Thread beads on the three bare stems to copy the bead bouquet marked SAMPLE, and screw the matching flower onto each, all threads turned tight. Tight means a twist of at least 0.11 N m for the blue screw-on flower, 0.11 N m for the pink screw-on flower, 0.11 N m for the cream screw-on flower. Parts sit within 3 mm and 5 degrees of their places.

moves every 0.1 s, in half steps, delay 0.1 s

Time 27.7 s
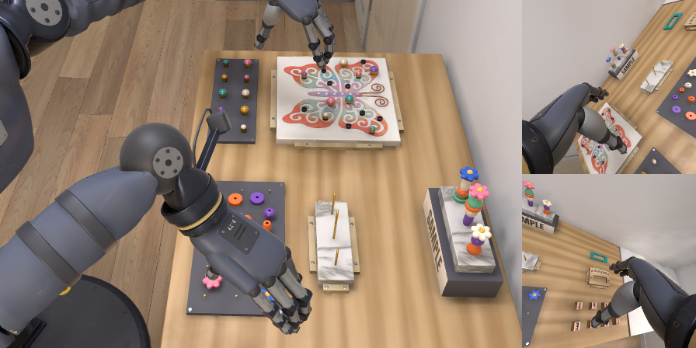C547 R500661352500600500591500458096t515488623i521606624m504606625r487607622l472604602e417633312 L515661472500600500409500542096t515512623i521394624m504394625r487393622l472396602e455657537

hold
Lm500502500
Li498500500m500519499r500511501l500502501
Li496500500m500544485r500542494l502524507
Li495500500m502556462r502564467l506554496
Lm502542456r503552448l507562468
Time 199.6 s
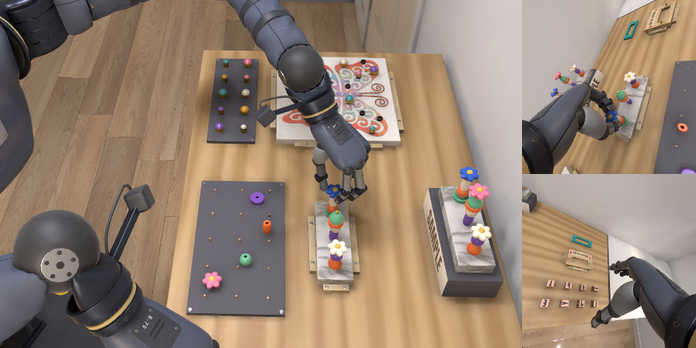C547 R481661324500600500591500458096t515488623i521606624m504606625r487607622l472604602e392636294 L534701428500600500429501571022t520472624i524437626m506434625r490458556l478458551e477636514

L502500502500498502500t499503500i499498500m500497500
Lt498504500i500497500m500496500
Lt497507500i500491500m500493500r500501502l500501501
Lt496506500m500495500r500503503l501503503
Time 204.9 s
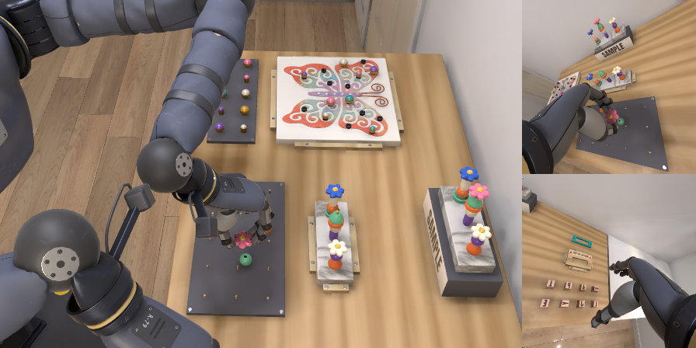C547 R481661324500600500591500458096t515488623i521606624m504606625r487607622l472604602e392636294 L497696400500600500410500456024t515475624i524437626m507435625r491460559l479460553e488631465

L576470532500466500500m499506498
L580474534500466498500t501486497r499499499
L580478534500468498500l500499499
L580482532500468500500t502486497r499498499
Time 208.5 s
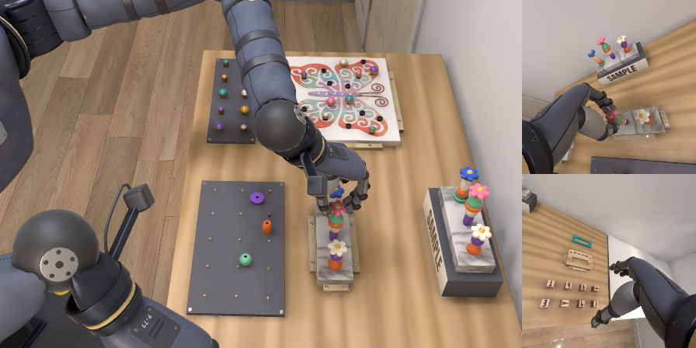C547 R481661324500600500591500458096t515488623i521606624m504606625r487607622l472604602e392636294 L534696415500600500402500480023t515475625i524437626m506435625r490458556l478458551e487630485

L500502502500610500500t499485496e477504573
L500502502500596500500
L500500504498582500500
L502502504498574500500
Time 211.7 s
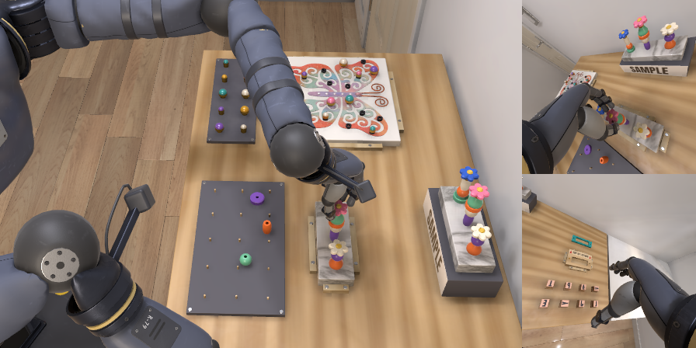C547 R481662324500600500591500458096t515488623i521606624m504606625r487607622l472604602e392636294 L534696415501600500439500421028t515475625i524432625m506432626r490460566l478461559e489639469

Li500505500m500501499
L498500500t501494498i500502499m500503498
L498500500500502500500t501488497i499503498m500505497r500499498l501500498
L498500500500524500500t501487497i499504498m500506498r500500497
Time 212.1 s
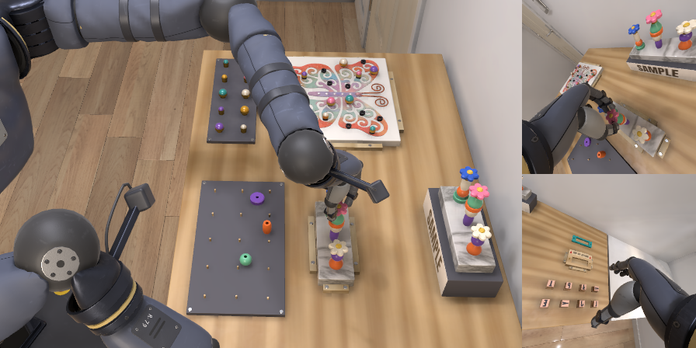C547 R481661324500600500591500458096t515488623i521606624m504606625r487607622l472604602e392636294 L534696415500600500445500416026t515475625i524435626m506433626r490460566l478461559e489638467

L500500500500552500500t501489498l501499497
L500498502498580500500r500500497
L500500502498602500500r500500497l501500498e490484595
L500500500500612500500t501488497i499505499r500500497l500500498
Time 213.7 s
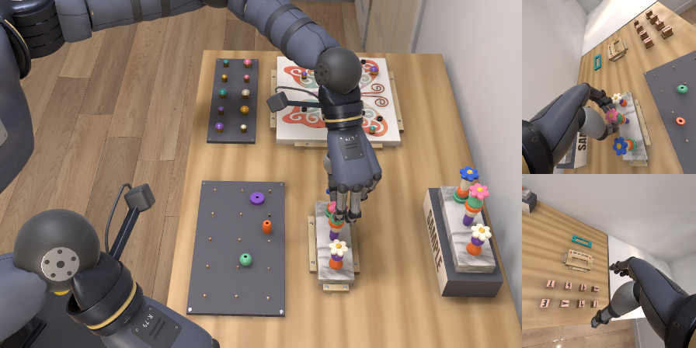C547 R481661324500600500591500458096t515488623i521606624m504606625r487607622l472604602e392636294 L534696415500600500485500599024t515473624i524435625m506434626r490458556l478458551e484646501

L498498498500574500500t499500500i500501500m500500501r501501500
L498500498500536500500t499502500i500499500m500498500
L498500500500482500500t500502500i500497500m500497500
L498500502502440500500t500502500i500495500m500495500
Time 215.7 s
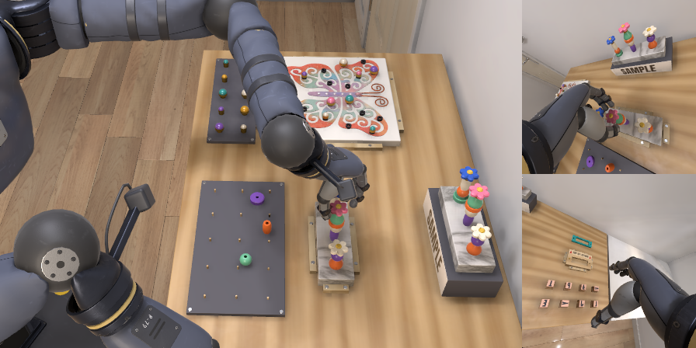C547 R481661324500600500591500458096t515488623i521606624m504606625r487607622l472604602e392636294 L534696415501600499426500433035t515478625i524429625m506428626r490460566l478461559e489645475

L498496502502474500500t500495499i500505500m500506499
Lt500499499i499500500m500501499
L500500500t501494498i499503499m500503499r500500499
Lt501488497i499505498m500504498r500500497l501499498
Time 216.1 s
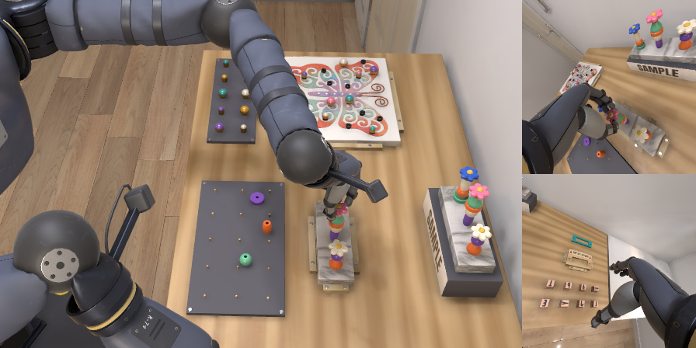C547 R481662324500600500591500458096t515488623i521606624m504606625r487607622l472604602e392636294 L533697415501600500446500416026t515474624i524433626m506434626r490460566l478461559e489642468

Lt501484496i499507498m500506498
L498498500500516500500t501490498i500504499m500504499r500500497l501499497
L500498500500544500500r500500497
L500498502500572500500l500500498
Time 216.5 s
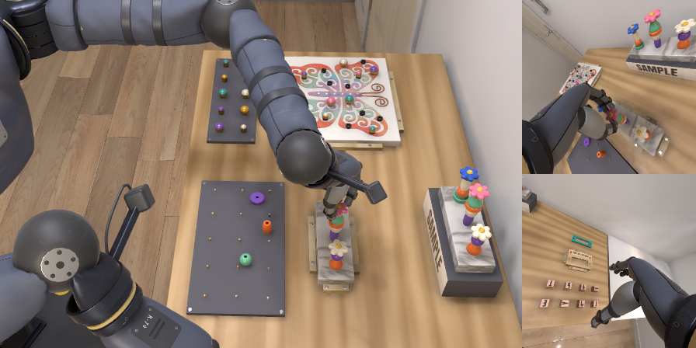C547 R481661324500600500591500458096t515488623i521606624m504606625r487607622l472604602e392636294 L533697415500600500442500419024t515472624i524433625m506434625r490460563l479460557e489642469

L500498502500596500500i499505499r500500497l500500498e494486584
L500500500500610500500
L500500500498614502500t501490498m500505498r500499497l500499498
L500500500498612502500t501488497i499506499m500506498r500499497l500499498e475502597
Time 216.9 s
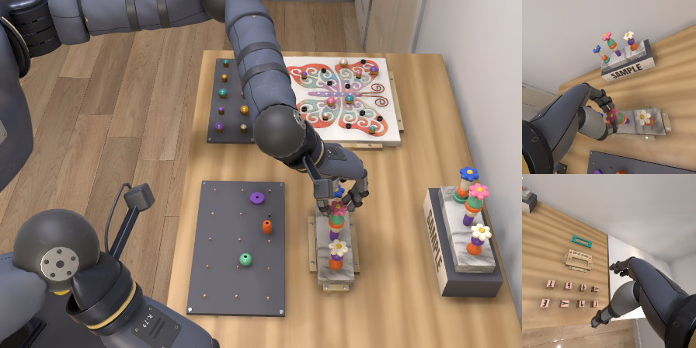C547 R481661324500600500591500458096t515488623i521606624m504606625r487607622l472604602e392636294 L533697415500600501404500470024t515473624i524433625m506434625r490460560l479460554e488640485

L498500500498610500500t501487497i499507499l500499498
L498500498498604500500i499507498r500499498l500499498e477496561
L498500498498592500500
L498498498498582500500r500499499
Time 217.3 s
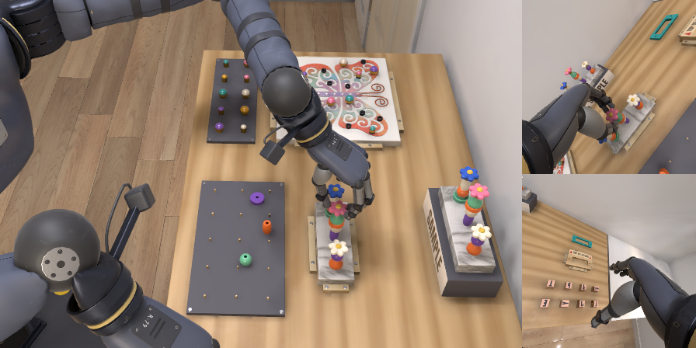C547 R481661324500600500591500458096t515488623i521606624m504606625r487607622l472604602e392636294 L534697415500600501412500548024t515472624i523433625m506434625r490459557l478459552e483640502

L498500498500578500500
L500500500500578500500
L500498498500578500500
L500498498500584500500e512554465
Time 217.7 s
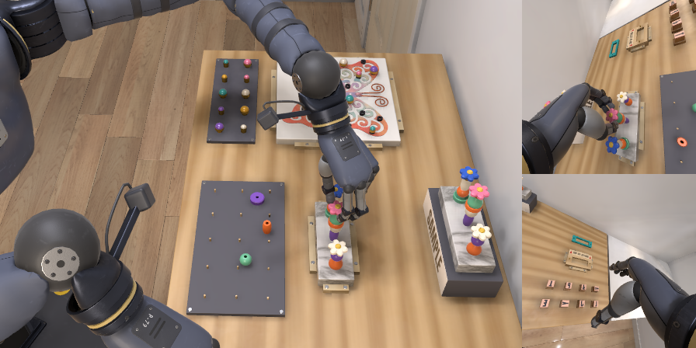C547 R481661324500600500591500458096t515488623i521606624m504606625r487607622l472604602e392636294 L534697415500600501453499588024t515472624i523433625m506434625r490458556l478458551e482643504

L498498500500592500500
L498500500498592500500t500492498i500504499m500503499r500499500
L498500500498578500500t500499500i500501500m500501500r500499500
L498498500500546500500t500501500i500499500m500499500r500501500
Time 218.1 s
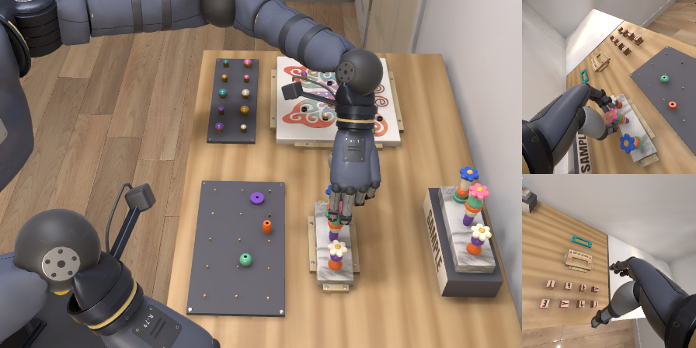C547 R481661324500600500591500458096t515488623i521606624m504606625r487607622l472604602e392636294 L534697415500600500515500599024t515472624i524433625m506434625r490458556l478458551e486651494

L498498500502494500500t500502500i500497500m500497500r500501500
L498500502502448500500t500503500i500496500m500496500
L498500504500420500500t500503500m500496500
L500500502500410498500t500503500i500499500m500496500
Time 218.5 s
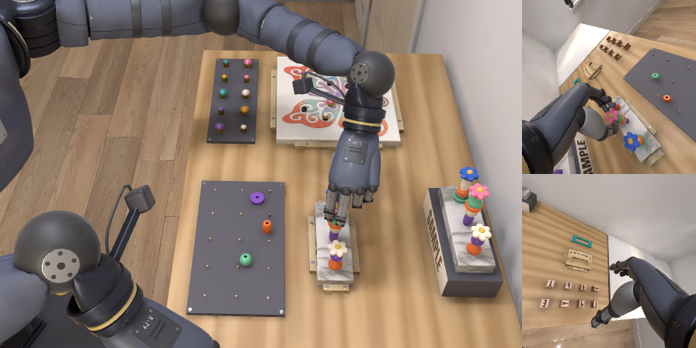C547 R481662324500600500591500458096t515488623i521606624m504606625r487607622l472604602e392636294 L533697415500600501517500599030t515476625i524430625m506431625r490458556l478458551e486652493

L500498500500410498500r500500501l500501501
L500498498498416500500i500499500r500500503l501502502e488474535
L500498498498418500500r500501504l501502505
Re500500500 L500500500500416500500r500501507e500492502
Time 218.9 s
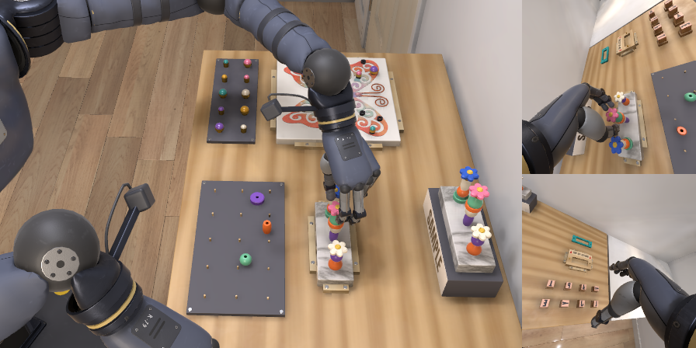C547 R481661324500600500591500458096t515488623i521606624m504606625r487607622l472604602e392636294 L533697415500600500455500589035t514478625i524429625m506428625r491458557l478459552e482648504

L500500500500412500500
L500500498500406500500r499500504l500500502
L500500498500396500500l500500502
L500500498500388500500r500500502e526494425
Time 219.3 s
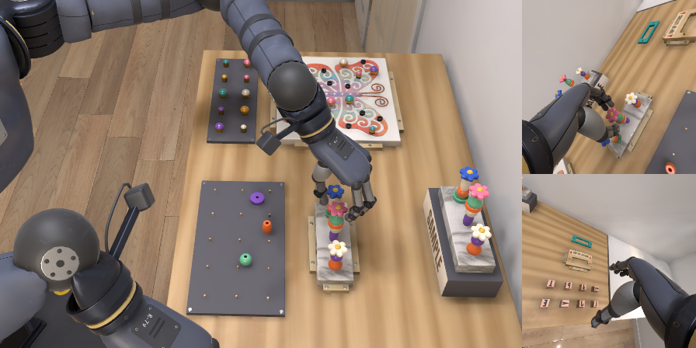C547 R481661324500600500591500458096t515488623i521606624m504606625r487607622l472604602e392636294 L533697415499600500411500545036t514478625i524428625m506428625r490460564l479461556e483647502

L500500498502384500500l500500502
L500498500502384500500
L500500500502386500500
L498502500502396502500t501494500i500504500m500505500e509498403
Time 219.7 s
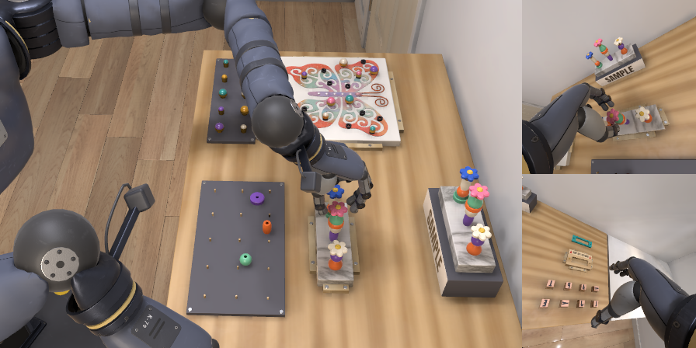C547 R481661324500600500591500458096t515488623i521606624m504606625r487607622l472604602e392636294 L534696415500600499406500465036t514478625i524428625m506428625r490460566l478461559e488647485

L496502500502416502500e506472420
Re500500500 L498500500502446502500i500504500m500505500e501468446
L500498500502476502500t501500500i500504500m500505500
Lt500501500i500504501m500505500
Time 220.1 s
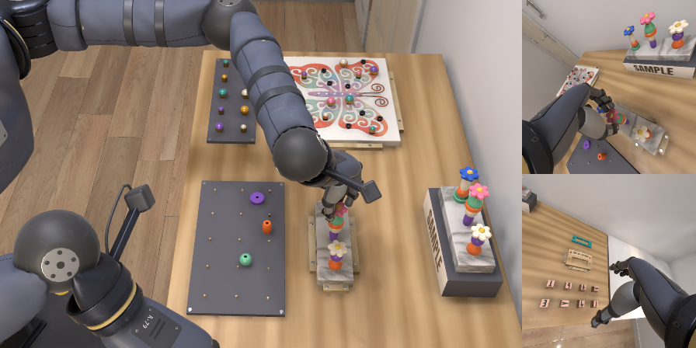C547 R481662324500600500591500458096t515488623i521606624m504606625r487607622l472604602e392636294 L533697415501600499443500418028t515475625i524432625m506432625r490460566l478461559e489644469

L500500502500498500500i500504500m500501499
Li500505500
Lt500497499i500502499m500501499
Re500502500 L498500498500516500500t501491498i499504499m500504499r500500499e501484512
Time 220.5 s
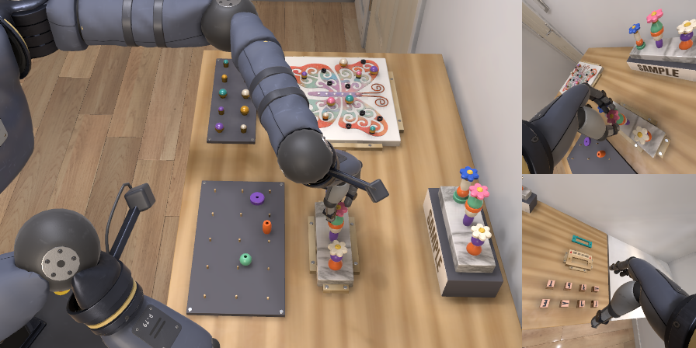C547 R481661324500600500591500458096t515488623i521606624m504606625r487607622l472604602e392636294 L534697415500600500446500416027t515477625i524435626m506434625r490460566l478461559e489643468

L500500500500544500500t501487497i499506498m500507499r500500497l500500497e500468534
L500498500500574500500i499507498l501500497
L498500500500596502500r500500497
L498500500500610502500r500500497l501499498
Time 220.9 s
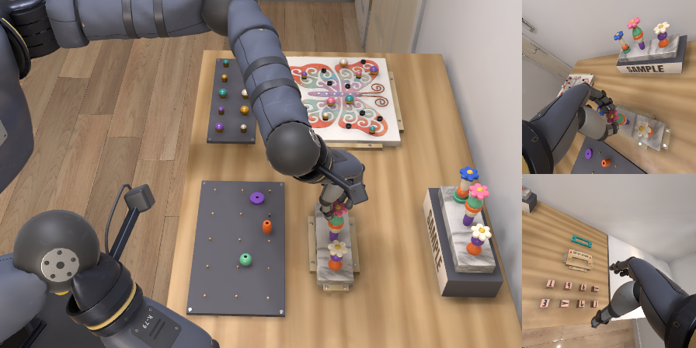C547 R481661324500600500591500458096t515488623i521606624m504606625r487607622l472604602e392636294 L534697415500600500423500436024t515475624i524436626m506436625r490460564l479461557e489639475

L498500500498614500500t501488497i499507498l501499498
L498500500498612500500t501487497i499508498m500507497r500500497l500500498
L498500500500610500500t501485497i498509498m500508497r500500497l500500498
L498500500500604500500l500500498e477508563
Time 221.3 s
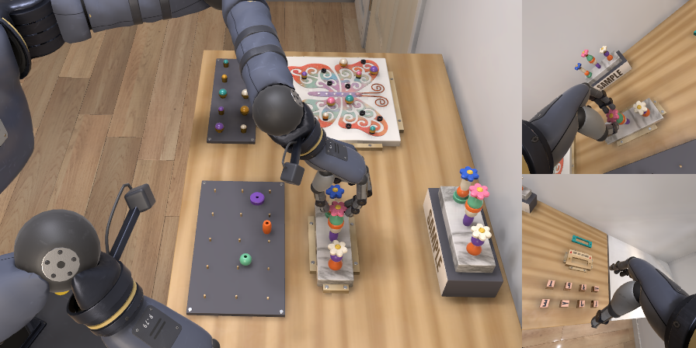C547 R481661324500600500591500458096t515488623i521606624m504606625r487607622l472604602e392636294 L534697415500600500401500511024t515474624i524435625m506436625r491460561l479460555e486640495

L498500502498592500500r499499497l500499498
L498500502498582502500l500499498
L500500502498578502500
L500500502498578502500
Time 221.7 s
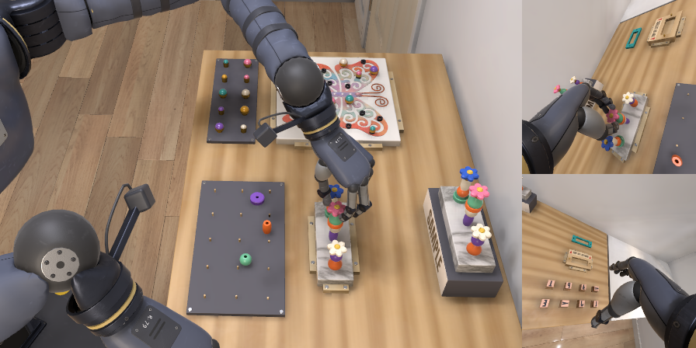C547 R481661324500600500591500458096t515488623i521606624m504606625r487607622l472604602e392636294 L533696415500600501431500572023t515474625i524435626m506436625r490459557l479459552e482642505

L500502502498578500500i499509497r500499499l500499499
L500500502500584500500e512540467
L500500502500592502500e519556441
L498500500500592502500t501491498i499505499m500505498
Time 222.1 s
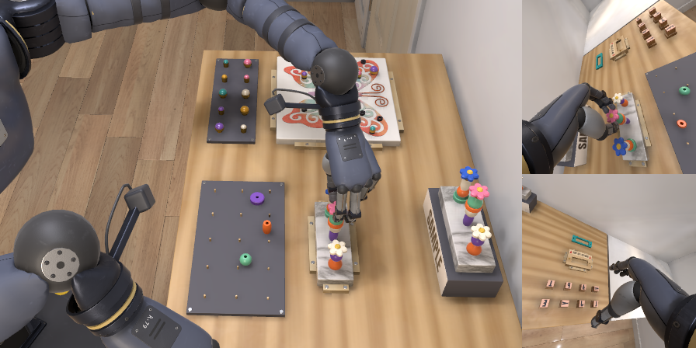C547 R481662324500600500591500458096t515488623i521606624m504606625r487607622l472604602e392636294 L534697415501600500482500598023t515474625i524436626m506436625r490458556l478458551e483647502

L498500500500578502500t500498500i500501500m500501500
L498500500500544500500t500501500i500499500m500499500
L498500502500492500500t500502500i500497500m500498500
L500500502500448500500t500503500i499496500m500496500
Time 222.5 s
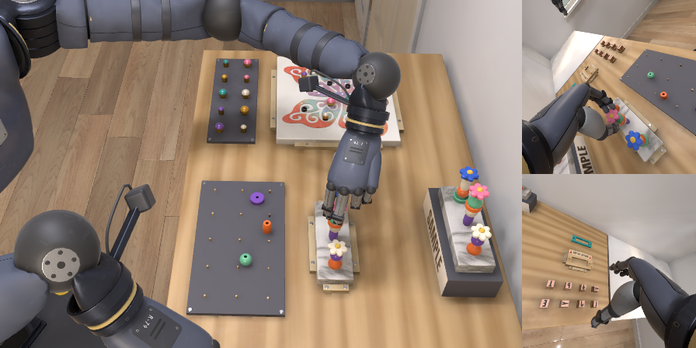C547 R481662324500600500591500458096t515488623i521606624m504606625r487607622l472604602e392636294 L533697415500600500534500594026t515476625i524435626m506435626r490458556l478458551e487653489

L500500502500420500500t500505500i499492500m500493500r500501502l500501501
L500498502500410500500t500503500i500495500r500501504l501503503
L498498500500410500500l500501504e481476555
L498498498500412500500r500501506l501502504
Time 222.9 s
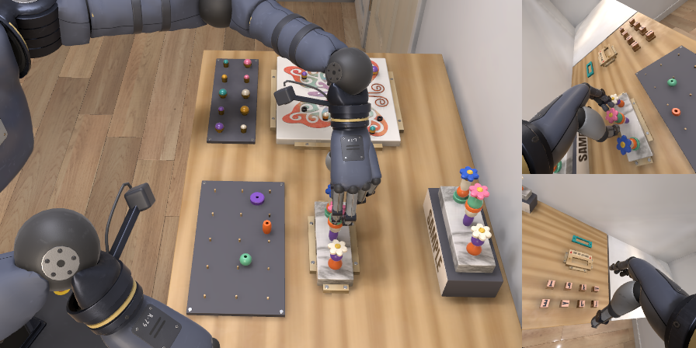C547 R481661324500600500591500458096t515488623i521606624m504606625r487607622l472604602e392636294 L534697415500600501484499599036t515480625i523428626m506429626r490459558l478459552e483652500

L498500498498414500500t500499500l500501505
L500500498498414500500r500500504
L500500500500412500500r500500502l500500503
L500500498500406500500r500500502
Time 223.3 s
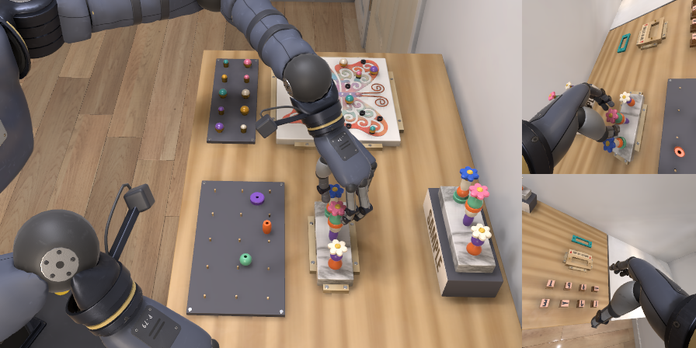C547 R481661324500600500591500458096t515488623i521606624m504606625r487607622l472604602e392636294 L533697415499600500429500571037t515479625i524428626m506427626r490460564l478461558e482648505

L500500498500396500500l501500501
L502498498502388500500
L502498500502384500500
L500500500502384500500e523504395
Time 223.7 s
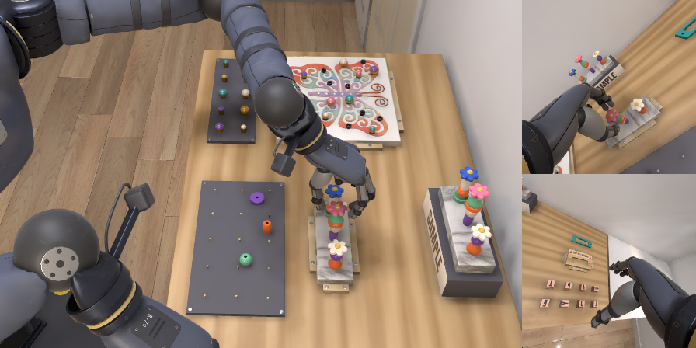C547 R481661324500600500591500458096t515488623i521606624m504606625r487607622l472604602e392636294 L533697415500600499400500505036t515479625i524428626m506427626r490460566l479461559e486648495

L498502500502386500500t500497500i500503500m500502500e517498393
L498500498502398502500t500493500i500507500m500506500e511482399
L498500498502418502500e504468422
L498498500502448502500t500493500i500507500m500506500e502472450
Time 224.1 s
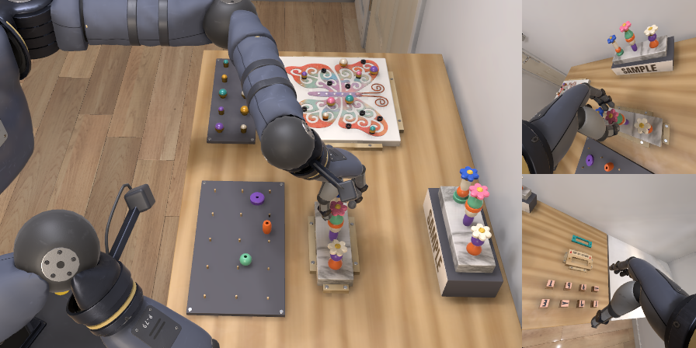C547 R481662324500600500591500458096t515488623i521606624m504606625r487607622l472604602e392637294 L534697415500600499427500431031t515476625i524430626m506429626r490460566l479461559e489648474

L498498502502478502500t501499499i500507499m500501499
Lt501494499i499504499m500503499
L498500500500500500500t502488497i498505498m500505498r500499498l500499498
L498500500r500500497l501500497
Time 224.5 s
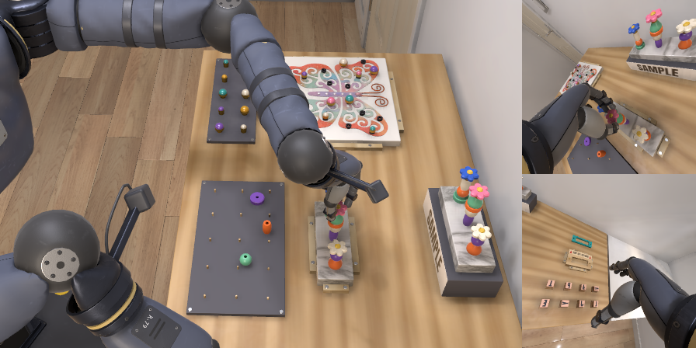C547 R481662324500600500591500458096t515488623i521606624m504606625r487607622l472604602e392636294 L534697415500600500445500416025t515474625i525435626m506433625r490460566l479461559e489644468

Li499506498
L500498500500518500500t501489497r500500497l501500498e499482514
L500498502500546500500r500500497l500500498e500470538
L500498502500576500500t500489497l500500498
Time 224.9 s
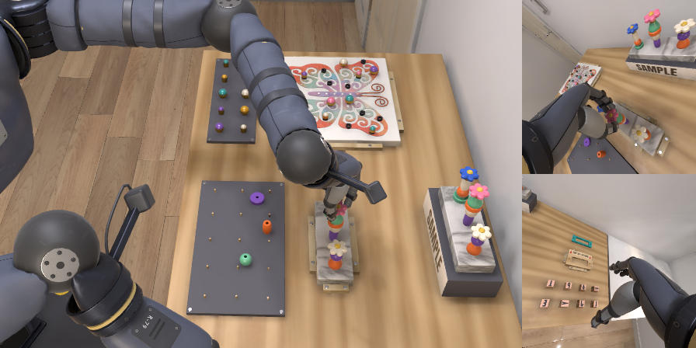C547 R481662324500600500591500458096t515488623i521606624m504606625r487607622l472604602e392636294 L533697415500600500441500419024t515473625i524434626m507433625r490460563l479461556e489643469

L500500502500598500500t500488497r500500497l500500498
L500500502500610500500t500486496i499507498m500505498l500499498
L500498502500614500500t501485496m500506498r500499497l500499498
L500498500498612500500i498508498l500499498e475500595
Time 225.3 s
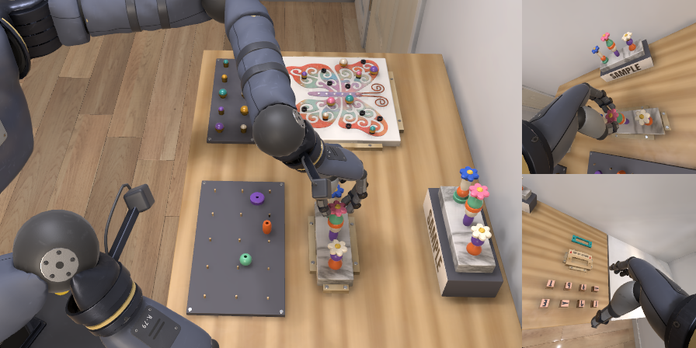C547 R481661324500600500591500458096t515488623i521606624m504606625r487607622l472604602e392636294 L533697415500600500404500472023t515473625i524435626m507434625r490460559l479461554e488640486

L500500500498610500500
L500498500498604500500r499499499l500499499
L502498500498592500500
L502498500498584500500
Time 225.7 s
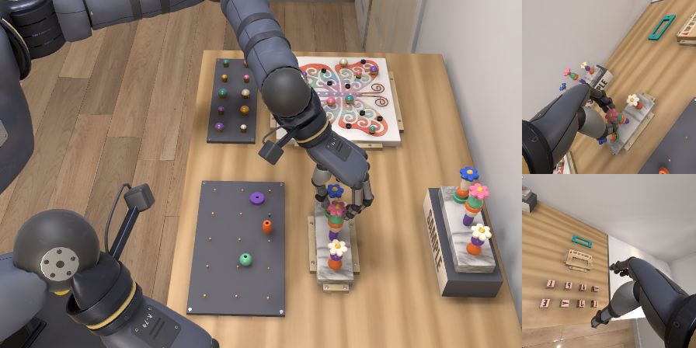C547 R481661324500600500591500458096t515488623i521606624m504606625r487607622l472604602e392637294 L533697415500600501413499549023t515472624i524434626m507434625r490459557l479459552e483641502

L500498500498582500500i499508498r500499499l500499499
L502498500498580500500
L502498500498578500500
L502498498500584500500e514546459
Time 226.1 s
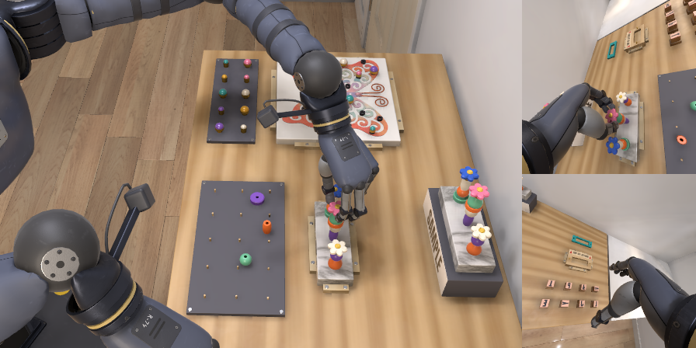C547 R481661324500600500591500458096t515488623i521606624m504606625r487607622l472604602e392636294 L533697415500600500456500590023t515472625i524435626m507434625r490458556l478458551e482645505

L500498498500594500500e519556437
L498500500500590500500t500492498i499504499m500503499
L498498500500574500500t499500500i500501500m500501500
L498498500500536500500t500502500i500498500m500499500
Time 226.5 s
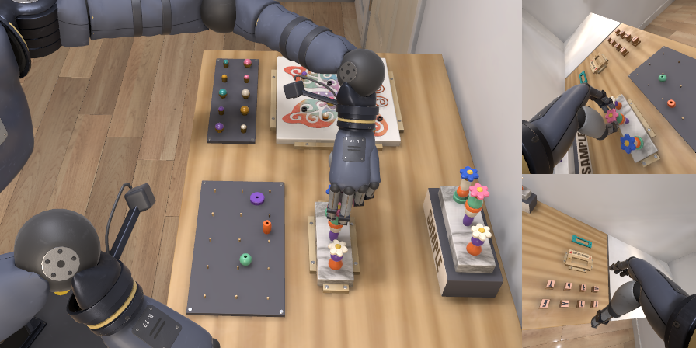C547 R481662324500600500591500458096t515488623i521606624m504606625r487607622l472604602e392636294 L534697415500600500518500598023t515473625i524435626m507434625r490458556l478458551e486653494

L498500500500484500500t500503500i500497500m500497500
L500502502502440500500t500503500i500495500m500495500
L500502502500416500500t500504500i500494500m500495500r500501502l500501501e479488571
L498500500500408500500r500503503l501503503
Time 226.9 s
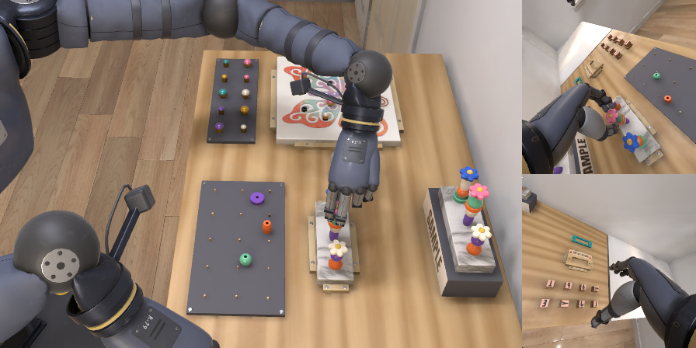C547 R481661324500600500591500458096t515488623i521606624m504606625r487607622l472604602e392636294 L534697415500600500514500599030t515476625i524431626m507431625r490458556l478458551e485654494

L498498500500410500500t500502500r500501506l500501504
L498498498498414500500r500501504l500501503
L500500498498416500500r500500503l501501506
L500500500500414500500t500499500i500501500r500500502
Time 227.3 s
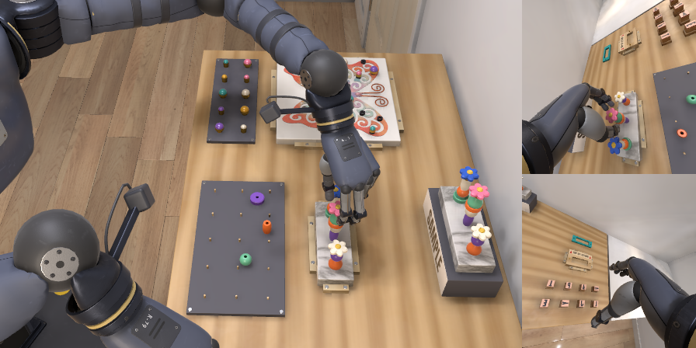C547 R481661324500600500591500458096t515488623i521606624m504606625r487607622l472604602e392636294 L533697415500600500451500587037t515479625i524427626m507428625r490460561l478460554e482650505

L500500500500412500500r500500502
L500500498500404500500r500500502
L500500498500392500500r500500502
L500500498500386500500r500500502
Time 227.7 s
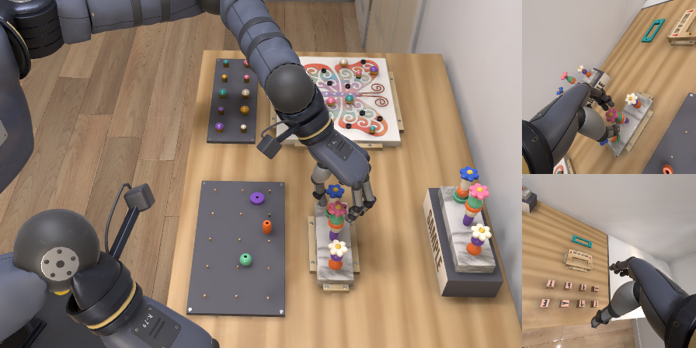C547 R481661324500600500591500458096t515488623i521606624m504606625r487607622l472604602e392636294 L533697415499600500408500540036t515479625i524428626m507428625r490460564l479461559e483648501

L502500500502384500500r500500502
L500500500502386500500e521504397
L498500500502386502500t500496500i500504500m500503500e515494395
L498502500502402502500t500494500i500507500m500505500e510478405
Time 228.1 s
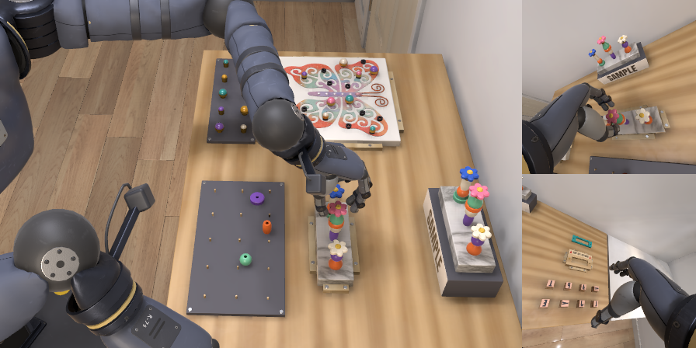C547 R481661324500600500591500458096t515488623i521606624m504606625r487607622l472604602e392636294 L534697415501600499409500460036t515478625i524428626m507428625r490460566l479461559e488650483

L498500500502424502500t500494500m500505500e504468426
L498498500502454502500t500494500i500507500m500505500
Lt501499499i499502499m500505500e501486480
Lt501496499i499504499m500501499
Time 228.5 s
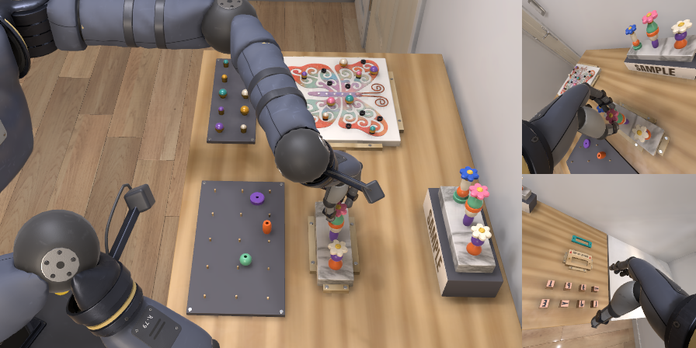C547 R481661324500600500591500458096t515488623i521606624m504606625r487607622l472604602e392636294 L534697415501600500444500417026t514474625i524434626m507432626r490460566l479461559e489645468

Lt501490497i499506498m499503498r500500499l500499499
L498500500500500500500t501484496i499508498m499504498r500500497l500500497
Lt501483496i499509498m500506498
L500498500500510500500m500506498r500500497l501500497
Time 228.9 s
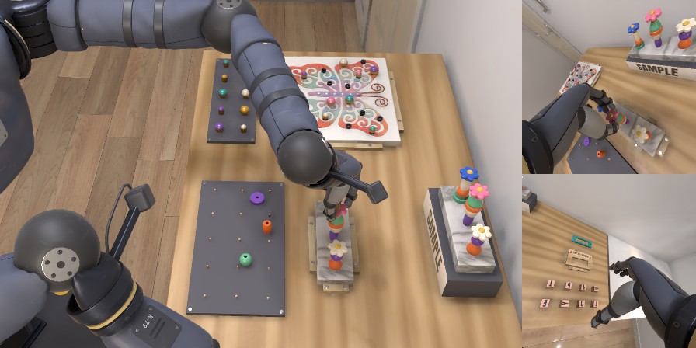C547 R481661324500600500591500458096t515488623i521606624m504606625r487607622l472604602e392636294 L533697415500600500445500416025t515473624i524434626m506434625r490460565l479461558e489644468

L500498500500538500500i498510497r500500497l501499497e499474530
L500500502500568500500
L500500502500592500500r500500497l500500498
L500500502500606500500r500500497l500500498
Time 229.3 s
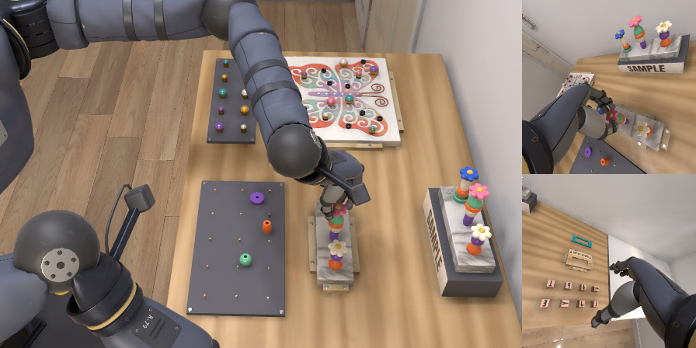C547 R481662324500600500591500458096t515488623i521606624m504606625r487607622l472604602e392636294 L533697415500600500425500433024t514473625i524434626m506434625r490460561l479460555e489641474

L500500502500612500500
L500500500500614500500
L498500500498612500500r500499498l500499499e474504585
L498498500498606500500
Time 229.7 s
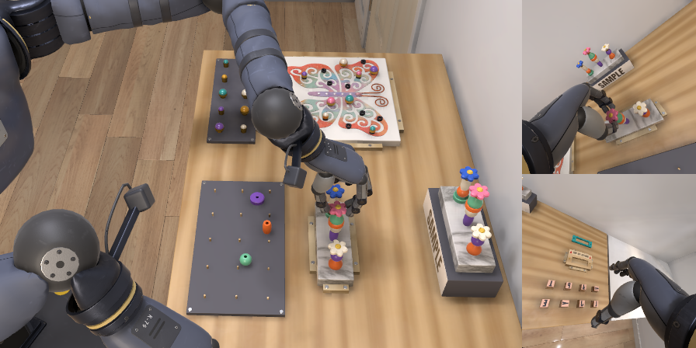C547 R481661324500600500591500458096t515488623i521606624m504606625r487607622l472604602e392636294 L533697415500600501400500507024t514473625i524434626m506434625r490460558l479460553e486641494

L500498500498596500500
L500500500498586500500r499499499l500499499
L500500500498582500500
L500498500500580500500
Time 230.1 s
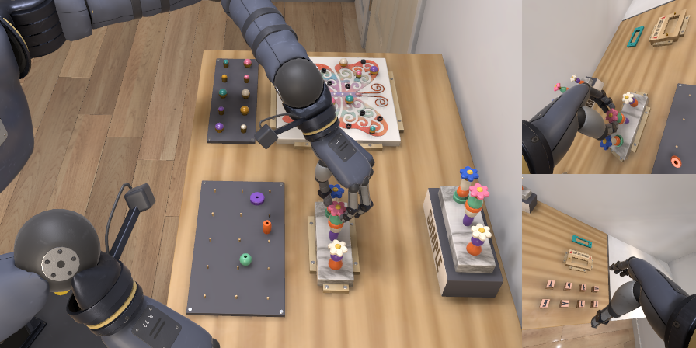C547 R481661324500600500591500458096t515488623i521606624m504606625r487607622l472604602e392636294 L533697415500600500429500570024t514473625i524434626m506434625r490459557l479459552e482643505

L500498500500578500500r500498499
L500498500500584500500e512540467
L500498500500592500500e517556445
L498498500498592500500t501490498i499506499m500504499
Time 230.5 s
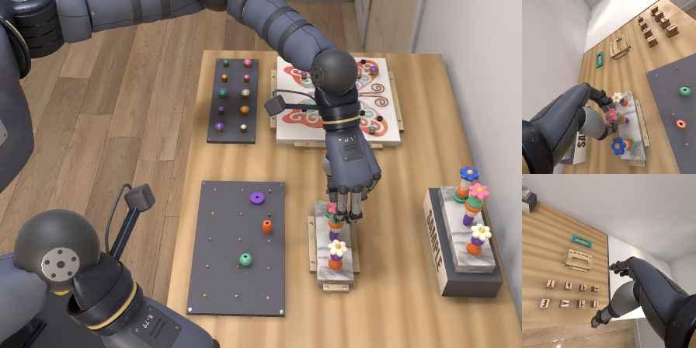C547 R481662324500600500591500458096t515488623i521606624m504606625r487607622l472604602e392636294 L534697415500600501480499598024t514473625i524434626m506434625r490457556l478458551e483648502

L498500500498580500500t500498500i500501500m500501500r500501500
L498498500500550500500t500501500i500499500m500499500
L498498500502498500500t500502500i500498500m500497500
L500500500502452500500t500503500i500496500m500496500
